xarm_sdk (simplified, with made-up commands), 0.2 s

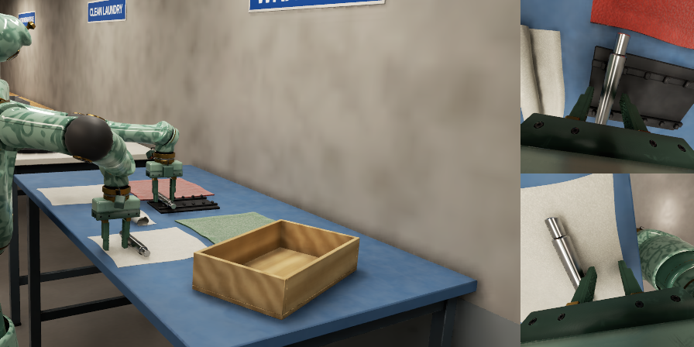R 356 -294 15, -1 0 -100, -100 0 1, 38. L 633 43 36, 1 -1 -100, 100 -7 1, 46. Base. Camera -99 -1630 496, 54 82 -20, 84 -54 6
right.set_servo_cartesian([355.6, -293.7, 15.2, 179.5, -0.2, -90.2])
right.set_gripper_position(296)
left.set_servo_cartesian([632.6, 42.6, 35.6, 179.4, 0.5, 86.2])
left.set_gripper_position(352)
base.move(0.0, 0.0, 0.0)

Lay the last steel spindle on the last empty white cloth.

right.set_servo_cartesian([355.6, -293.7, 15.4, 179.5, -0.2, -90.2])
left.set_servo_cartesian([631.7, 42.8, 34.9, 179.4, 0.5, 86.2])
left.set_gripper_position(43)
